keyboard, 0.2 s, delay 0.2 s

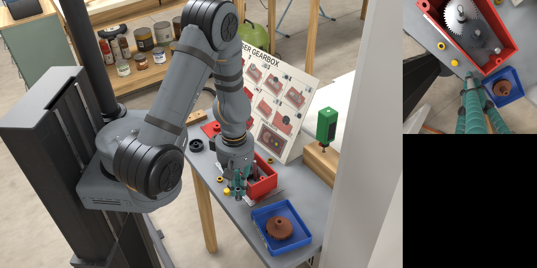R 16 798 682, 0 100 0, 88 0 47, 15. Base. Camera 1722, -7 64 76, 99 11 0

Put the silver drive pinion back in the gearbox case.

> d12 r28 w15 x15
